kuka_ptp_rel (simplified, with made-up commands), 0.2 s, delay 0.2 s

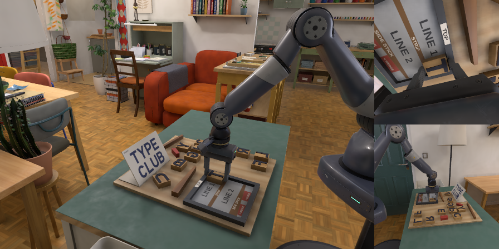R joints 17 52 84 -1 44 -68, 520 -146 43, 0 -1 -100, 77 -63 0, 62. Torso joints 506. Base. Camera 781 550 540, -20 -90 -39, -98 21 2

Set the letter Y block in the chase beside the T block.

PTP_REL {A1 0.10, A2 -1.81, A3 -0.11, A4 0.02, A5 1.92, A6 -0.13}
